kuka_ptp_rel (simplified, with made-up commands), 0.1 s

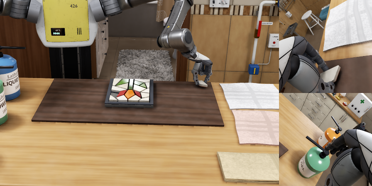R joints 90 69 -45 94 -100 96 -138, 614 -238 321, 0 0 -100, 100 0 0, 104, tips 9 -10 133, 25 112 135, 7 113 135, -11 113 131. L joints 100 81 -121 104 83 -89 148, 566 576 31, 0 0 -100, 35 -94 0, 12, tips 15 -30 134, 17 -70 135, 7 -47 76, -11 -43 68. Torso joints 616. Base. Camera 2103 89 733, -89 13 -43, 13 99 1

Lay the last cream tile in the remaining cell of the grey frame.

L: PTP_REL {A1 1.27, A2 0.21, A3 0.70, A4 0.67, A5 0.59, A6 -1.57, A7 -0.40}
L: GRIP(0.0)
L: SET_middle({middle_x 0.0, middle_y 0.0, middle_z -1.0})
